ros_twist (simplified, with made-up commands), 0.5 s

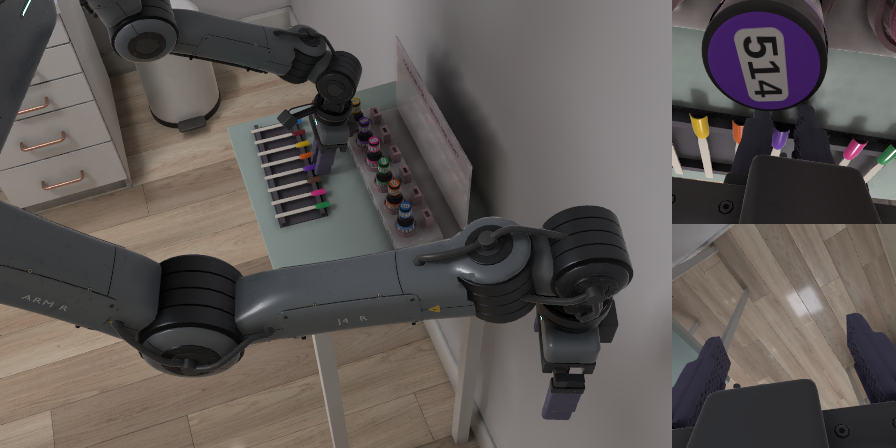R 640 -178 356, 0 0 -100, 0 -100 0, 94. L 311 415 18, -23 -7 -97, 31 -95 0, 21. Base. Camera 492 -605 1162, -10 60 -79, 100 7 -7

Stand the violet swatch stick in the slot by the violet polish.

right_twist: {linear: {x: 0.000, y: 0.000, z: 0.000}, angular: {x: 0.00, y: 0.00, z: 0.00}}
right_gripper: {position: 0.094}
left_twist: {linear: {x: 0.000, y: 0.000, z: 0.000}, angular: {x: 0.00, y: 0.00, z: 0.00}}
left_gripper: {position: 0.010}
cmd_vel: {linear: {x: 0.000, y: 0.000}, angular: {z: 0.000}}
